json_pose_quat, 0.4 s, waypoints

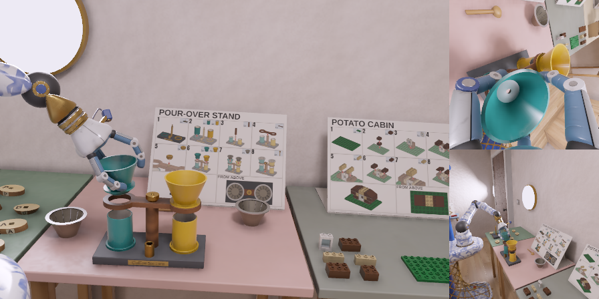R 430 -195 201, 17 -65 -74, -74 -58 33, 61, tips 0 -40 146, 29 17 145, -36 21 146. Base. Camera -418 -407 537, 95 0 -30, 1 -100 5
{"arm": {"position": [0.430, -0.195, 0.201], "rotation": [0.284, 0.863, -0.358, 0.218], "gripper": 0.061, "thumb": [0.000, -0.040, 0.146], "index": [0.029, 0.017, 0.145], "middle": [-0.036, 0.021, 0.146]}, "base": [0.000, 0.000, 0.000]}

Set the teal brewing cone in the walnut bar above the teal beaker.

{"arm": {"position": [0.431, -0.197, 0.189], "rotation": [0.254, 0.878, -0.363, 0.179], "gripper": 0.046, "thumb": [0.000, -0.035, 0.145], "middle": [-0.029, 0.013, 0.144]}}
